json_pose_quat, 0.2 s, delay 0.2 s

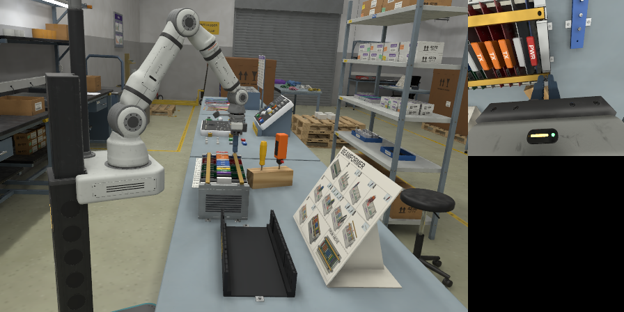R 526 50 152, 0 0 -100, 42 91 0, 8. Base. Camera -250 -1379 549, 46 85 -26, 88 -46 5
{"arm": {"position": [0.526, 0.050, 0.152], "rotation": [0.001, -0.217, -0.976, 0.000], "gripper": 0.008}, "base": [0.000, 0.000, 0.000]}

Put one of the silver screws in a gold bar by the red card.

{"arm": {"position": [0.526, 0.050, 0.142], "gripper": 0.000}}
